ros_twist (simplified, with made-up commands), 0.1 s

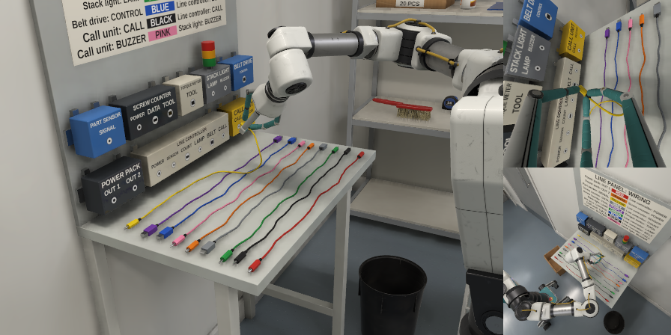R 690 -245 142, 68 -36 -64, -56 30 -77, 14, tips 0 -24 200, 7 2 198, -7 2 197. Base. Camera -56 759 584, 54 -73 -41, -81 -58 -4

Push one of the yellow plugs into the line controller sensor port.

twist: {linear: {x: -0.013, y: 0.222, z: -0.039}, angular: {x: -0.01, y: 0.00, z: 0.65}}
gripper: {position: 0.000}
thumb: {thumb_x: 0.000, thumb_y: 0.000, thumb_z: 0.000}
index: {index_x: 0.000, index_y: 0.000, index_z: 0.000}
middle: {middle_x: 0.000, middle_y: 0.000, middle_z: 0.000}
cmd_vel: {linear: {x: 0.000, y: 0.000}, angular: {z: 0.00}}
